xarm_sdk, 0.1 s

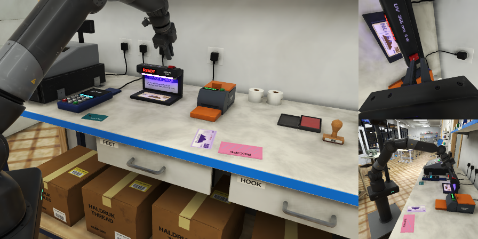R 640 544 197, 35 36 -86, 61 61 51, 13. Camera 268 -600 423, 32 86 -39, 94 -33 3
arm.set_servo_cartesian([639.6, 544.0, 197.3, 149.7, -0.3, 134.9])
arm.set_gripper_position(99)

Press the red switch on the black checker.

arm.set_servo_cartesian([608.0, 513.4, 231.0, 149.8, -0.3, 134.9])
arm.set_gripper_position(408)
